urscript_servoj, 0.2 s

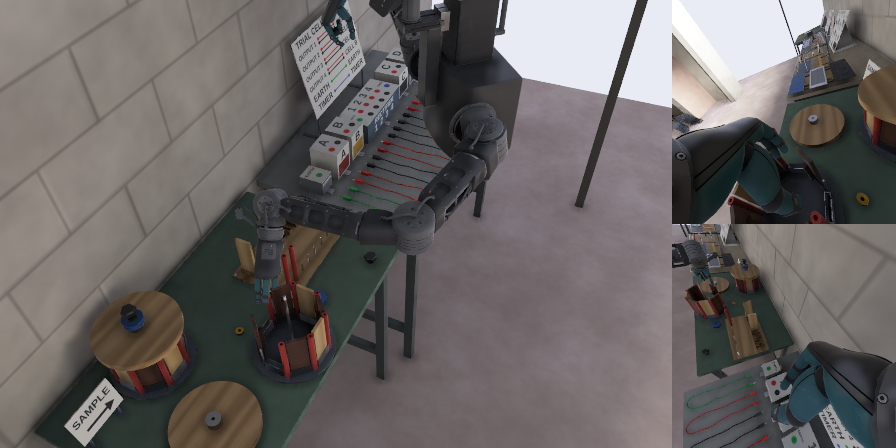R joints 75 100 -27 130 129 -102 48, 252 -321 496, -38 28 -88, 92 6 -38, 13, tips 15 27 125, 15 66 126, 6 43 74, -10 40 66. L joints 78 40 -78 77 43 -99 111, 669 349 227, 13 -3 -99, -23 -97 -1, 62, tips 15 -10 124, 24 -86 126, 6 -87 125, -10 -41 66. Torso joints 385. Base. Camera 669 1364 1434, -14 -69 -71, -97 25 -6
servoj([1.3078, 1.7502, -0.4647, 2.2659, 2.2526, -1.7828, 0.8462]) # right
rq_move(221) # right
set_thumb([0.015, 0.027, 0.125]) # right
set_index([0.015, 0.066, 0.126]) # right
set_middle([0.006, 0.043, 0.074]) # right
set_ring([-0.010, 0.040, 0.066]) # right
servoj([1.3644, 0.7059, -1.3614, 1.3475, 0.7462, -1.7311, 1.9344]) # left
rq_move(91) # left
set_thumb([0.015, -0.010, 0.124]) # left
set_index([0.024, -0.086, 0.126]) # left
set_middle([0.006, -0.087, 0.125]) # left
set_ring([-0.010, -0.041, 0.066]) # left
set_torso([0.385])
set_base([0.000, 0.000, 0.0000])

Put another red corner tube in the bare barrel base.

set_index([0.015, 0.066, 0.125]) # right
set_middle([0.006, 0.043, 0.073]) # right
set_ring([-0.010, 0.040, 0.065]) # right
servoj([1.3463, 0.7784, -1.3745, 1.5255, 0.7506, -1.6346, 1.7799]) # left
rq_move(148) # left
set_thumb([0.015, -0.022, 0.124]) # left
set_index([0.024, -0.075, 0.126]) # left
set_middle([0.006, -0.075, 0.125]) # left
set_base([0.000, 0.000, 0.0001])
